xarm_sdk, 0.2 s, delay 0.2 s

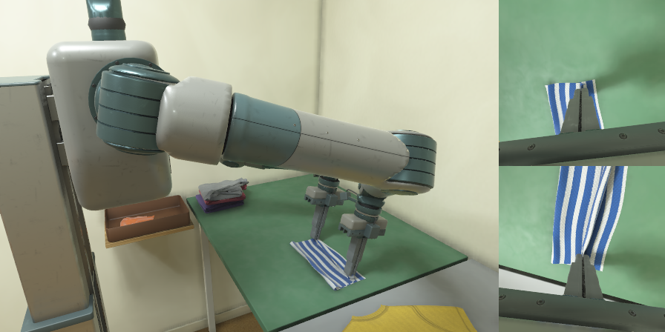R 599 -95 809, -23 0 -97, 97 0 -23, 2. L 618 110 810, -23 0 -97, 97 0 -23, 1. Base. Camera 33 -731 1414, 36 87 -33, 92 -39 -3
right.set_servo_cartesian([599.2, -95.3, 808.9, -166.7, -0.2, 90.0])
right.set_gripper_position(11)
left.set_servo_cartesian([618.1, 110.5, 810.3, -166.5, -0.2, 90.0])
left.set_gripper_position(9)
base.move(0.0, 0.0, 0.0)

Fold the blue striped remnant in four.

right.set_servo_cartesian([601.2, -95.7, 800.4, -166.0, 0.1, 90.0])
right.set_gripper_position(0)
left.set_servo_cartesian([621.0, 111.0, 801.3, -166.2, -0.1, 90.0])
left.set_gripper_position(0)
